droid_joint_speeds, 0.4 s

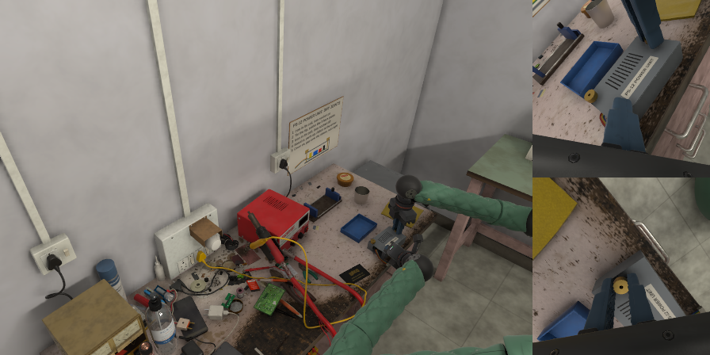R joints 44 30 -50 102 -128 107 159, 751 -127 51, 0 0 -100, -95 30 0, 16. L joints 48 37 -82 119 -4 -60 -154, 701 -21 49, 79 -37 -48, -61 -50 -62, 0. Torso joints 684. Base. Camera 133 910 1095, 67 -45 -59, -56 -83 0

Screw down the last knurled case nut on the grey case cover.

[0.00, 0.01, -0.01, 0.01, 0.01, 0.00, -0.03, 0.74, 0.00, 0.00, 0.00, 0.00, 0.00, 0.00, 0.00, 1.00, 0.000, 0.000, 0.000, 0.000]
